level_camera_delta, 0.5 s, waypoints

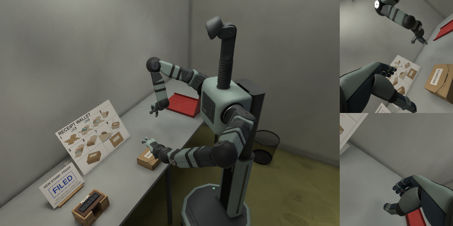R -130 907 1356, -10 97 20, -43 -23 88, 37, tips 13 14 105, 18 64 105, 4 64 105, -11 65 102. L -118 814 890, -29 86 43, 48 52 -71, 81, tips 13 10 103, 18 -89 104, 3 -89 105, -10 -90 103. Base. Camera 1061, -2 56 83, 100 3 0

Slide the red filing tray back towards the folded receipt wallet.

R584542620504565501501t500500500i500500500m500499500r500500500 L500500500t500500500i500500500m500500501r500501500 B500500500
